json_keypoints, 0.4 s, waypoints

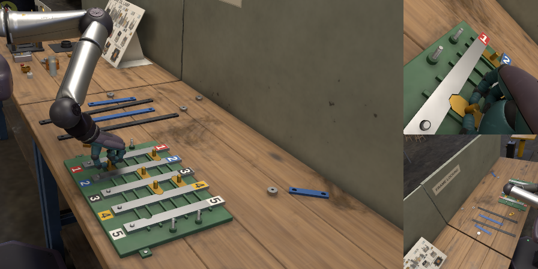R 346 -311 23, 4 -1 -100, 99 12 4, 6, tips 17 31 107, 18 59 108, 7 45 63, -10 42 56, -22 41 51. Base. Camera -24 -1387 702, 47 76 -45, 86 -51 5
{"arm": {"points": [340.5, -309.6, 142.5, 332.6, -312.1, 22.0, 358.6, -308.9, 23.1], "thumb": [17.2, 30.9, 107.1], "index": [18.1, 59.5, 108.4], "middle": [6.7, 44.9, 62.7], "ring": [-9.9, 42.1, 56.2], "little": [-21.8, 41.3, 51.0]}, "base": [0.0, 0.0, 0.000]}

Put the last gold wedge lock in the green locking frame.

{"arm": {"points": [340.5, -309.6, 142.5, 330.0, -312.5, 22.0, 361.2, -308.7, 23.3], "thumb": [17.2, 28.0, 106.2], "index": [17.5, 65.6, 107.8], "middle": [6.7, 43.6, 72.1], "ring": [-9.9, 40.3, 62.1], "little": [-21.8, 39.1, 56.1]}}
